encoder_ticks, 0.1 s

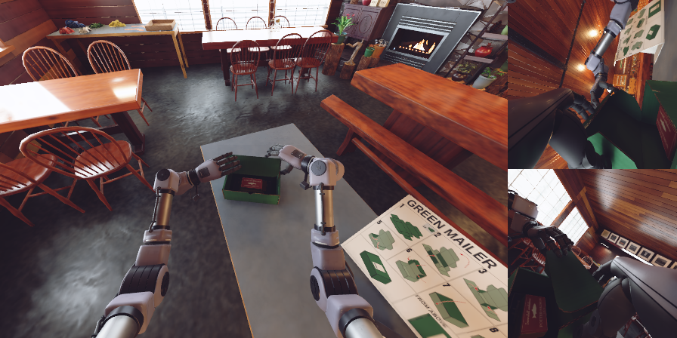R joints 41 -4 84 45 -70 -42, 703 -81 990, 38 41 -83, 54 63 56, 75, tips 16 2 124, 25 92 125, 5 92 125, -15 92 122, -37 91 108. L joints 41 9 64 101 -71 -120, 697 100 974, 70 -64 -32, 32 67 -66, 76, tips 15 -2 124, 25 -94 125, 5 -92 126, -15 -92 122, -37 -90 109. Torso joints 401. Base. Head 1 50. Camera 237 1 1510, 64 1 -77, 1 -100 0
2509,2005,3003,2558,1248,1575,75,16,2,124,25,92,125,5,92,125,-15,92,122,-37,91,108,2510,2153,2780,3199,1238,683,76,15,-2,124,25,-94,125,5,-92,126,-15,-92,122,-37,-90,109,401,0,0,2048,2055,2617

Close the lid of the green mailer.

2445,2002,3066,2582,1292,1501,72,17,4,125,25,92,125,5,92,125,-15,92,122,-37,91,109,2488,2160,2761,3254,1215,553,73,16,-4,125,25,-90,125,5,-92,126,-15,-92,122,-37,-91,108,401,0,0,2048,2056,2617
